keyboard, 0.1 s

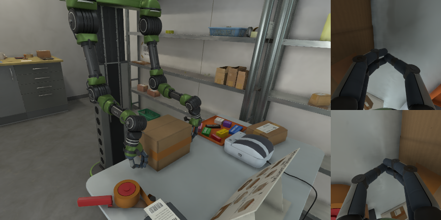R -94 619 748, 31 93 20, 66 -36 66, 0, tips 0 -5 144, 12 3 146, -12 6 146. L 183 619 1011, -21 93 -30, 70 36 62, 0, tips 0 5 143, 12 -5 146, -12 -3 146. Base. Camera 666, 1 39 92, 100 -4 0

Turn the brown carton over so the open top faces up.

R> d2 r4 s2 k5 l4 L> d1 r4 s2 k4 l4
